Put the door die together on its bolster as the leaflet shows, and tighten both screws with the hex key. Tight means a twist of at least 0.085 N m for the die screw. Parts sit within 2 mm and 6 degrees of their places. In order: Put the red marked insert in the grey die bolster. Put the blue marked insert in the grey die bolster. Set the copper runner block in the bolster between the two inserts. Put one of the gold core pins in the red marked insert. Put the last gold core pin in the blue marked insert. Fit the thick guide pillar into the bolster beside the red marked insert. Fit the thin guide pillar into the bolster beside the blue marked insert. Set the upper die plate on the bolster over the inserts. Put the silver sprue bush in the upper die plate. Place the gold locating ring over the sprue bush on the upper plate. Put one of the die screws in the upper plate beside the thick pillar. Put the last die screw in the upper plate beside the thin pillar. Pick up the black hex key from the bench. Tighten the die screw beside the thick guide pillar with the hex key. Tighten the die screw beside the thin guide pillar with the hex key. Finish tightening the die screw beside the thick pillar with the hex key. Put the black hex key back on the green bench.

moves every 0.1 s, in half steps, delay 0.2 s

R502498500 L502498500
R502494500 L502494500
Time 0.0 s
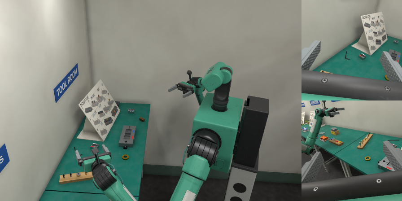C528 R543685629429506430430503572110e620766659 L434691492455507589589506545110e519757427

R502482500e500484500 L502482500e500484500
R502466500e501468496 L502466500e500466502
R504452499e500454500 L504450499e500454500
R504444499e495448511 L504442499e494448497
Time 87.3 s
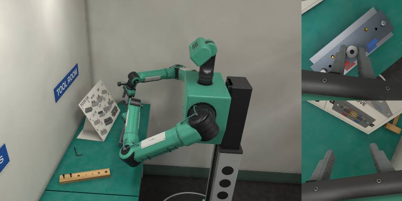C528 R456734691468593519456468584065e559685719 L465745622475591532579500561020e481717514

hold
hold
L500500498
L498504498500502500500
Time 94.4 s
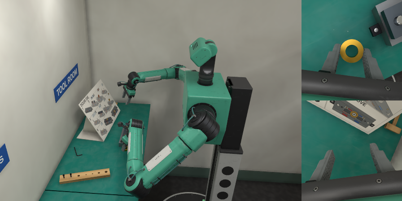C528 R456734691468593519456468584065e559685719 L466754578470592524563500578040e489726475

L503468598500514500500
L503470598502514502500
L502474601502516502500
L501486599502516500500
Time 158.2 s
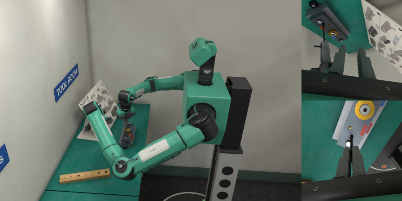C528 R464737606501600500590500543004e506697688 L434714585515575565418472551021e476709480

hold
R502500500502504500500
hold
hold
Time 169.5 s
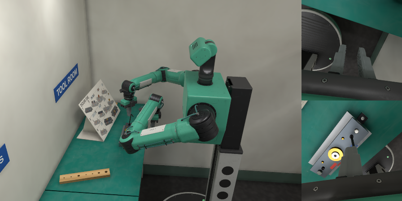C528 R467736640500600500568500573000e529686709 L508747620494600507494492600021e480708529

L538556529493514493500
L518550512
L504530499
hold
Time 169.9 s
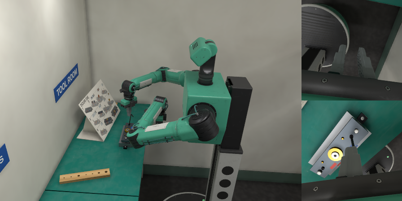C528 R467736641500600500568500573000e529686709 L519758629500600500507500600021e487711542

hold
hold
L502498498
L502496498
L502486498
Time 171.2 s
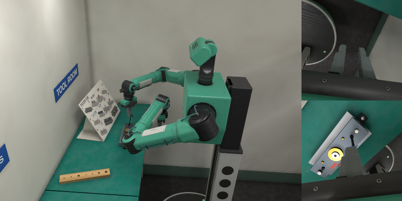C528 R467736640500600500568500573000e529686709 L518744621494598519488480597021e483711532

L498462468522480501500
L500478484512488500500
L501492494
hold
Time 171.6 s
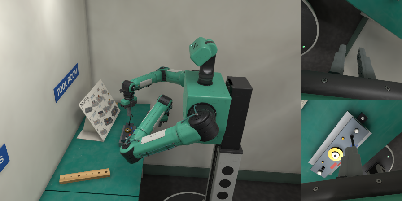C528 R467736640500600500568500573000e529686709 L517734613487592536471462588021e481715519

hold
R500494500 L478496489503500494500
R498488500 L453492478507500489500
R498476498 L429492467510498485500
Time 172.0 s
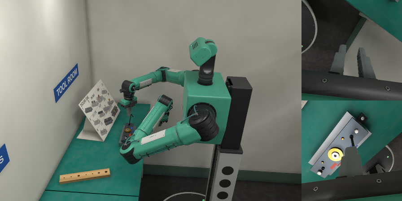C528 R467736640500600500568500573000e529686709 L516733613487592536470461587021e481716518

R500466498500500500526 L419490465512498482500
R504460497 L411488466511498480500
R507460495 L407488470511498480500
R509468493 L405488472511498478500
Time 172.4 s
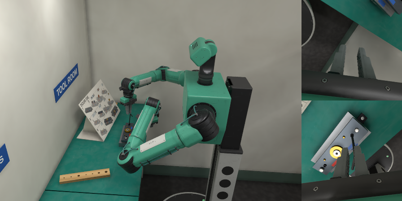C528 R466731641500600500568500573021e529685709 L501732606498590543464459584021e479717503

R509480493 L406488476511498478500
R505490493 L404486479511498480500
L403486483511498480500
L403486487511498480500
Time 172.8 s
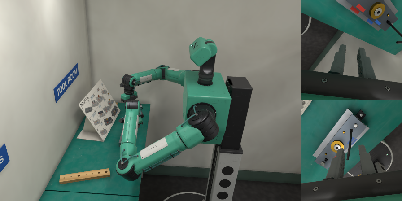C528 R467725640500600499568501573026e528683710 L483729602510587549458459581021e479717489

R502498500 L404488493509498479500
L403486497509498479500
L401486499511498478500
L404486503511498480500
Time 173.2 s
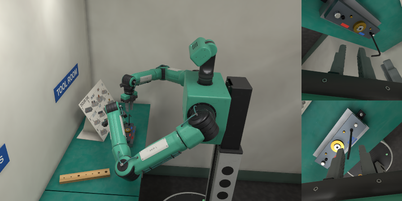C528 R467725640500600500568500573026e528683709 L460727600523579556449461577021e479715486

L402486505509498481500
L404484509507498481500
L413486510507498481500
L431488509508498485500
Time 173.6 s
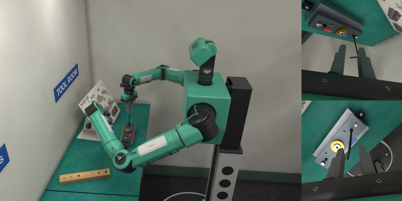C528 R467725640500600500568500573026e528683710 L439724601535571562443464574021e475710493

L448492507505498489500
L472494502
L492496499
hold
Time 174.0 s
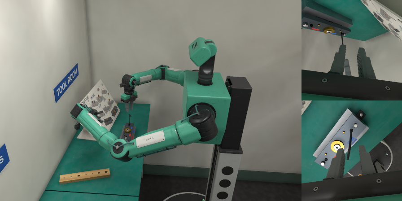C528 R467725640500600500568500573026e528683710 L425722603541564565438467571021e471702505

hold
hold
R501500496502508502500
R501502496504514501500
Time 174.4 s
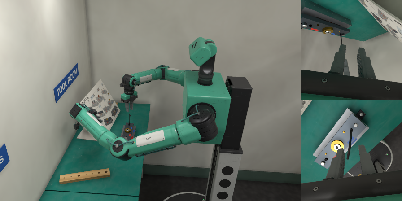C528 R467725640500600500568500573026e528683710 L424722603541564565438467571021e471701506

R503504494506518501500 L502498498502500500500
R501506494506520501500
R501506494506520503500
R501504496506520503500 L504498497
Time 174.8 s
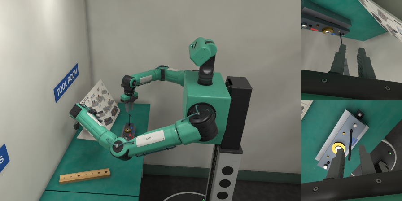C528 R467726639499600502574499568026e527683709 L424722603541564565438467571021e471701506

R501504496506520503500
R501506494505520503500
R501510494505518503500
R502516498504514501500
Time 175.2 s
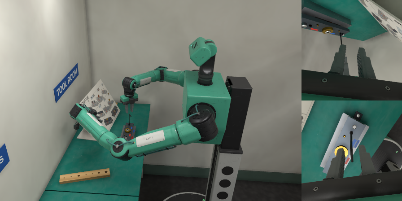C528 R467728638498600507584498554026e525685708 L424722603541564565438466571021e471702506

R502522500
R502528500
R500526500500500502500
R500522500
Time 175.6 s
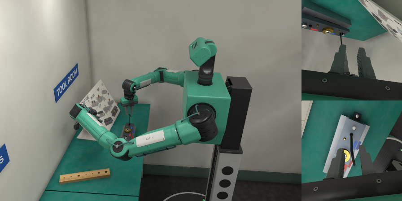C528 R467732638498600509588497547026e525687707 L424722603541564565438466571021e471702506

R502512500
hold
hold
R502496498500500500474
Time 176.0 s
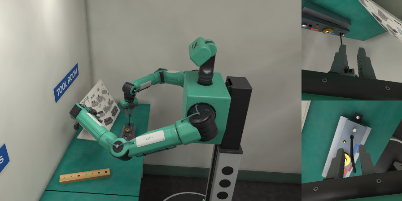C528 R467736639497600509588498547026e526688707 L424722603541564565438466571021e471702506

hold
hold
hold
hold
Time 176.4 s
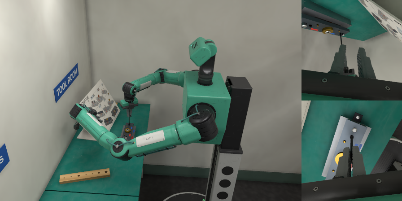C528 R467736639497600509588498547005e526688707 L424722603541564565438466571021e471702506

hold
R502486498
R502474498500496500500
R502466498500474498500
R502466500501446494500
R502476500501420492500
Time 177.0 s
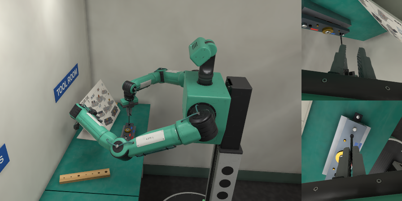C528 R467734639497600509588498548004e525687707 L424722603541564565438466571021e471702506

R500490500501404492500
R500498500501396492500e499484504
R500498500501396492500
R500498498499396492500
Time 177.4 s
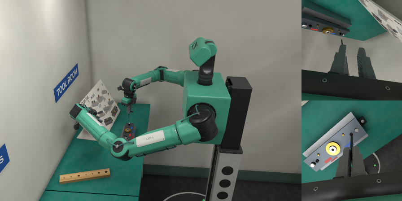C528 R467729639498600508544494590004e525684707 L424722603541564565438466571021e471702506

R502498498499396492500
R502498500499396492500
R500498500499394494500
R500498500499394494500
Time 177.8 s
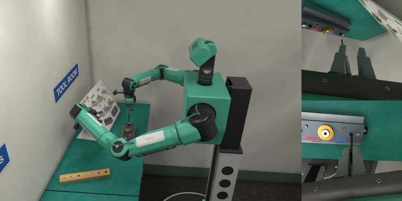C528 R467729639498600506471494595004e525682708 L424722603541564565438466571021e471702506

R500498500501396494500e498488502
R500498500499396494500
R500500498499394494500
R502500498499394496500
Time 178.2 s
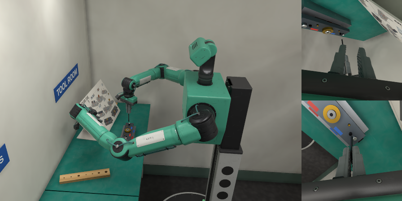C528 R466729640499600505413496550004e526680709 L424722603541564565438466571021e471702506

R502498500499396496500
R500498500499396496500
R500498500497394496500
R500498498498394498500e500492502
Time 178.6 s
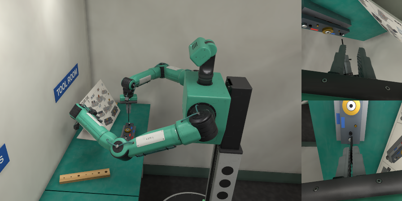C528 R466729640499600503403500476004e526679710 L424722603541564565438466571021e471702506

R502498498498394498500
R502498500500398498500
R500498500500404498500
R500498500500420498500
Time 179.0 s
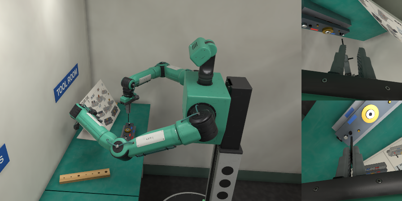C528 R466730640499600501445500416004e527677710 L424722603541564565438466571021e471702506

R502498498500440500500
R502498498500466500500
hold
R502498498500498500500
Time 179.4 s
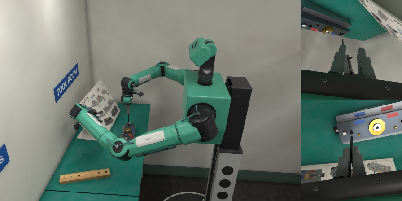C528 R465730640500600500491500400004e527677710 L424722603541564565438466571021e471702506

hold
hold
R506510499
R510520499
R510522499
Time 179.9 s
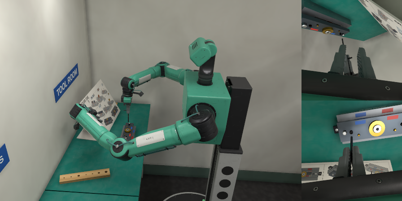C528 R465730640500600500497500400004e527677710 L424722603541564565438466571021e471702506

R506516499
R502510498
R502508498e498498500
R502506498
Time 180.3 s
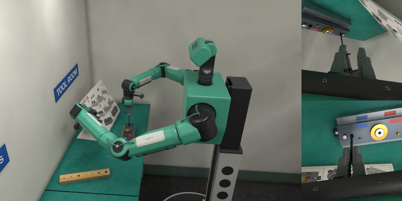C528 R466734640500600500497500400004e528678711 L424722603541564565438466571021e471702506

R502504498
R500502498
hold
hold
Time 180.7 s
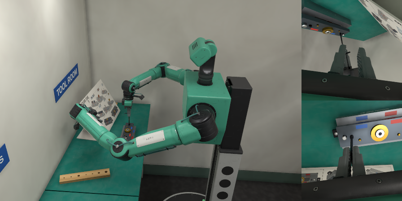C528 R466736640500600500497500400004e528678711 L424722603541564565438466571021e471702506

R502500498500548502500
R502500500500594502500
R502500500500618500500
R502500500500620500500
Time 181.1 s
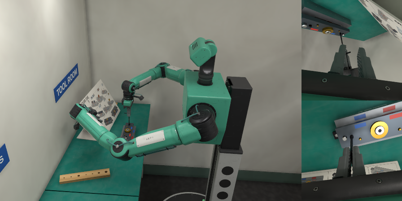C528 R466736640500600500476500403004e528678710 L424722603541564565438466571021e471702506

R502500498500620500500
R502500498500620502500e500504500
R502500498500620500500
R502500500500620500500
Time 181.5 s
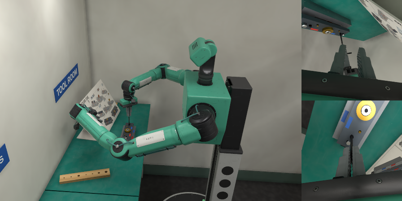C528 R466736640500600500411500454004e528680710 L424722603541564565438466571021e471702506

R502500498500620500500
R502500498500620500500
R502500498500620500500
R502500498500620500500
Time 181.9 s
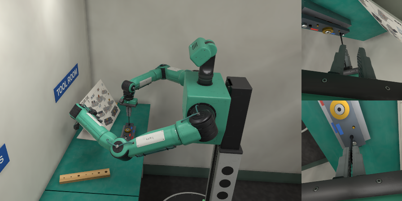C528 R466736640500600500407500536004e529681710 L424722603541564565438466571021e471702506

R502500498500620500500e497506496
R502500498500622500500
R502500498500620500500
R502500498500620500500
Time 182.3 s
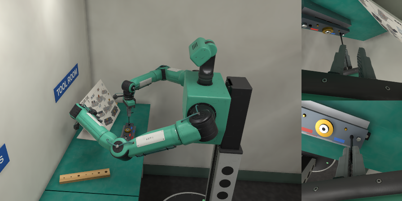C528 R466736641500600499467500594004e529683710 L424722603541564565438466571021e471702506

R502500498500618500500
R502500498500620500500
R502500498500618500500
R502500498500618500500e497508496
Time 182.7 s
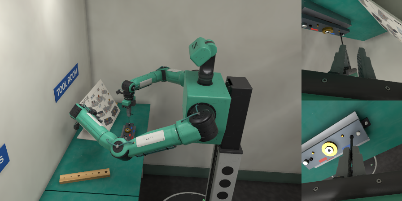C528 R467736641500600499549501587004e530685710 L424722603541564565438466571021e471702506

R502500498500620500500
R502500498500620500500
R502500498502620500500
R502500498500612500500
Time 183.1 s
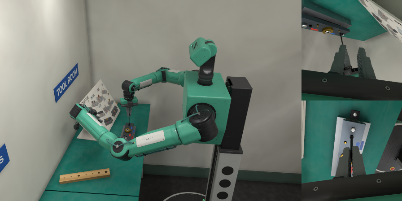C528 R467736641500600499598500520004e530687709 L424722603541564565438466571021e471702506

R502500498500572500500
hold
hold
R502500498500500500500
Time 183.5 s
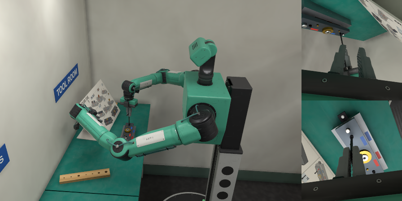C528 R467736640500600500591500458004e530690709 L424722603541564565438466571021e471702506

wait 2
R502492498
R502486498500492500500
R502486498500450500500
R502492498500406500500e494484503
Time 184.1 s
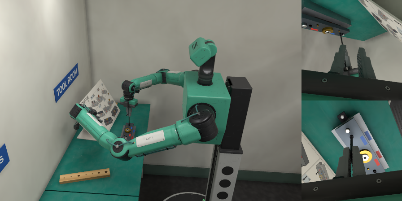C528 R467735640500600500591500457004e530690708 L424722603541564565438466571021e471702506

R502496498500380500500
R502498500500376502500
R502498500500376502500
R502496498500378502500
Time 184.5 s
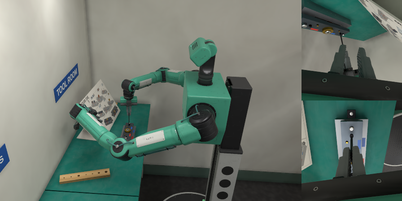C528 R467734640500600499597500523004e529687709 L424722603541564565438466571021e471702506

R502496498500376500500
R502498498502376500500
R502500498500378500500e494486501
R501498496500378502500
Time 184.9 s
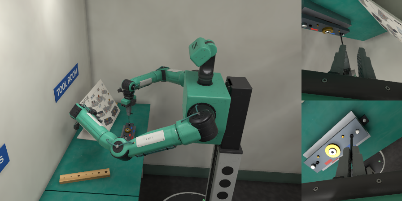C528 R467734641500600499554501584004e529686710 L424722603541564565438466571021e471702506

R502496498500376502500
R502496498500376500500
R502498498500376500500
R502498498500378500500
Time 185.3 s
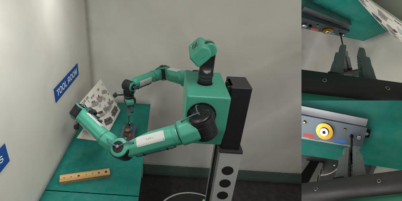C528 R466734640499600500470500595004e529683710 L424722603541564565438466571021e471702506

R502498498500376500500
R502498498500376500500e494488499
R502498498500376500500
R502496500500376502500
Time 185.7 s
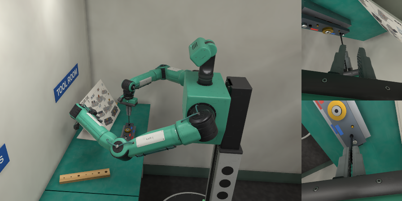C528 R466734640500600499404500527004e529682710 L424722603541564565438466571021e471702506

R504498499500378500500
R502498498500378500500
R501498496500376500500
R502498498500376502500e494492497
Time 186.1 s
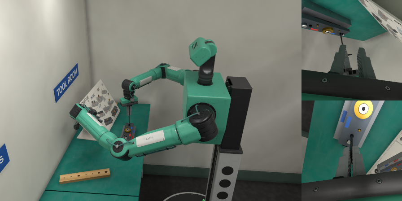C528 R467734641500600499418500443004e529680711 L424722603541564565438466571021e471702506

R504498497502376502500
R502496500502384500500
R502498498500426500500
R502498498500472500500
